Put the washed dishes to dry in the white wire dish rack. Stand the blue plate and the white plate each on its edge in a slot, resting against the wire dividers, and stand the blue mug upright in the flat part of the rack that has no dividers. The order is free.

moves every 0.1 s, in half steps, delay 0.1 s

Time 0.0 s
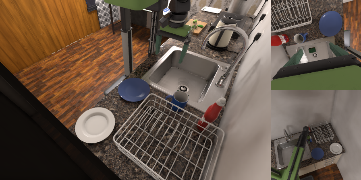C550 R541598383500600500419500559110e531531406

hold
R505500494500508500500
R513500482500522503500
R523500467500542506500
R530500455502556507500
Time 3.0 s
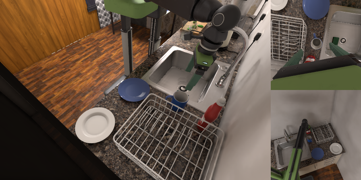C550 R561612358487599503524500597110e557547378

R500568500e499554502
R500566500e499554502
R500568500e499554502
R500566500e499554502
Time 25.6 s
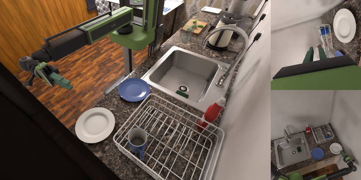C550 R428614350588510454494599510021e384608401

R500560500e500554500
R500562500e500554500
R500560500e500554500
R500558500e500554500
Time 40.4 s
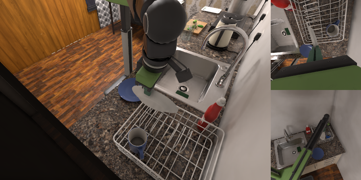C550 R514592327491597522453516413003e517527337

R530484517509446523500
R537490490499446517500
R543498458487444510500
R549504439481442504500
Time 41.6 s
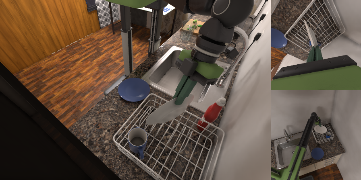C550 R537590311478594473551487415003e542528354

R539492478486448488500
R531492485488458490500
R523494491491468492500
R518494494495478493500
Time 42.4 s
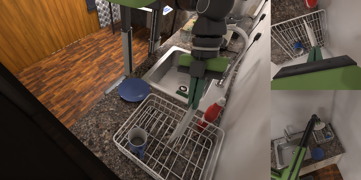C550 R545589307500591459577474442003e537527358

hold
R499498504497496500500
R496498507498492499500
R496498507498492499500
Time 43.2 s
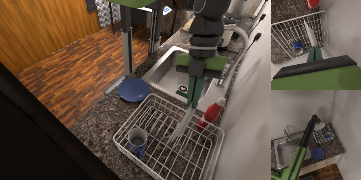C550 R545589307501591459579474445003e536527359

R500514500e500516503
R500530500e500532503
R502548501e501544498
R502562501e501552493
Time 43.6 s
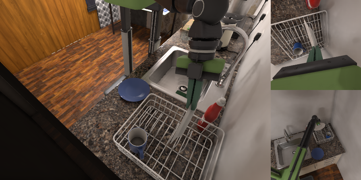C550 R545593307501591459579474445003e536532359

R499566502e501556493
R499566502e500556494
R499562502e498554499
R500562500e500554500
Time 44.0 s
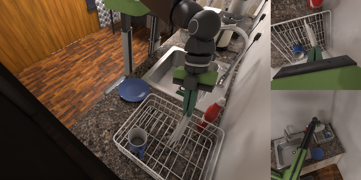C550 R545603307501592460579475445003e536542358

R500562500e500554500
R500558500e500554503
R499548502e499554510
R499532502e499538507
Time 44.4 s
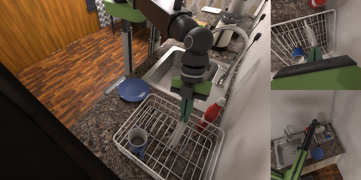C550 R545613307501591460579475445003e536552358

Re499518504
hold
hold
hold
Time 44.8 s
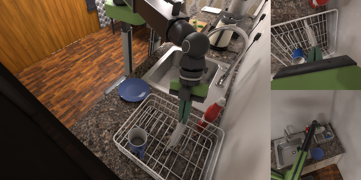C550 R545615308501591459579474445003e536554359

R501502496500500500512
R508502491
R514502486500500500540
R520500486
R523500485
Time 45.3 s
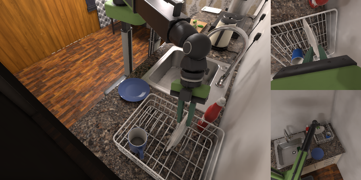C550 R547615306501591459579474445037e538554357

R517500489
hold
hold
hold
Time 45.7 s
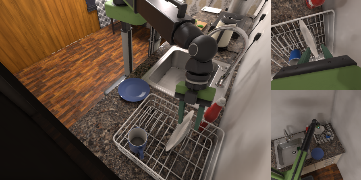C550 R549615304501591459579474445046e540554356

hold
R497490500492500488500
R495476503481500473500
R488456511472502456500
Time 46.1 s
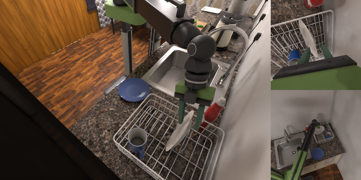C550 R549614305507589455578467446046e536554359

R479442519468508444500
R466444534479520441500
R454456548495532438500
R448470558510540438500
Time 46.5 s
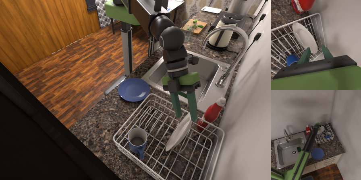C550 R544605310529576442555437445046e518554373

R444480563519542440500
R443484564525542443500
R443486567528540442500
R443484567531538442500
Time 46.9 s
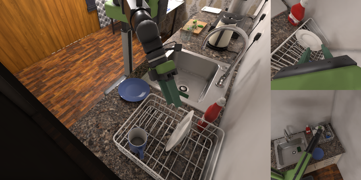C550 R534602321541571442514433427046e502554384

R445484569532538443500
R446482570535536443500
R445482571536536444495
R442480572538534446500
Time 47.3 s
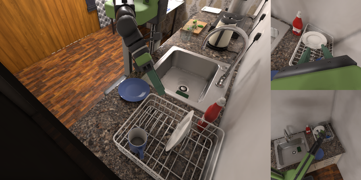C550 R524598334552566446475451416041e488554395

R442480572540534447496
R444478573542532447500
R444476573545530447496
R442476574547530448500
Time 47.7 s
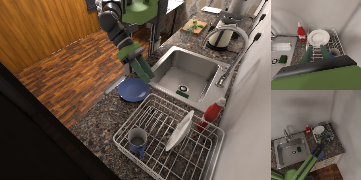C550 R514595346562560450447485417033e473554405

R441474576548528449495
R440474577548528449500
R438472576550526450496
R435474576551524452500
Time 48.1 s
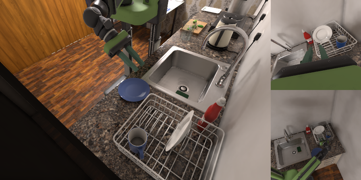C550 R504590360571553455435527429024e460554415

R434472578553524453497
R434472578554522454500
R433472579557522454500
R431472578559520455500
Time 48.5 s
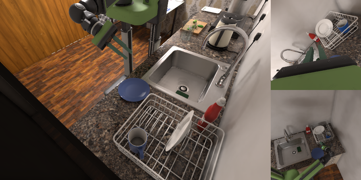C550 R492585374579546460439565454021e446554425

R430472580560518457500
R427472580560516459500
R427472577560514459500
R435474568555512466500
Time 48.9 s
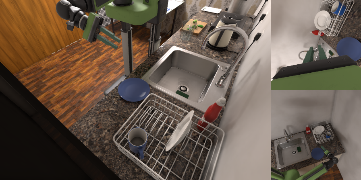C550 R479580388586538466456589489021e432554433

R445478556547510472500
R460484542535506480500
R469490531524504487500
R482494519515502492500
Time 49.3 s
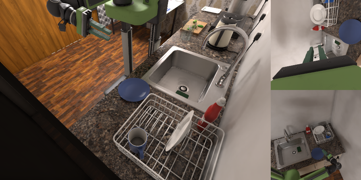C550 R471577396589533470469594513021e424554438

hold
hold
hold
hold
R500504500
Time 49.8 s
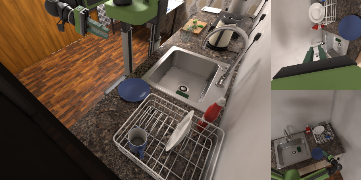C550 R470576397590533470471594516021e423554439

R500512500e500512497
R500522500e500522497
R498532499e500530497
R498540499e500540497
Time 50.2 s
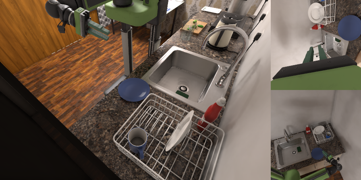C550 R470579397590533470471594516021e423557439

R500550500e501546498
R500558500e501552498
R500568500e504554498
R500568500e503556497
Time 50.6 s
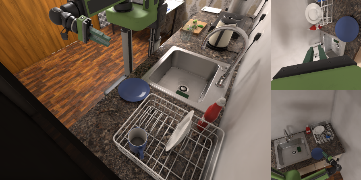C550 R470589397589534470470594516021e423566439

R500566500e501554498
R500562500e501554498
R500560500e501554498
R500562500e501554498
